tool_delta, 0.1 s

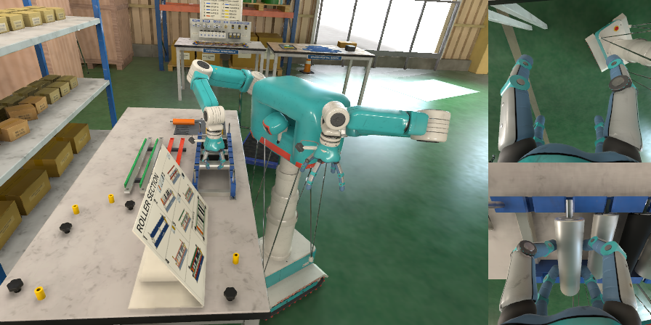R -87 647 1114, 0 100 -1, 65 0 76, 49, tips 0 -31 123, 31 0 123, 0 32 123, -31 0 123. L 279 519 840, 0 100 0, -72 0 70, 126, tips 0 73 123, 73 0 123, 0 -73 123, -73 0 123. Base. Camera 1586, 3 49 87, 100 -6 0

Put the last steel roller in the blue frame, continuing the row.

R500499504500500500485t500511496i483498494m501485495r517498494 L500500500 B500500500
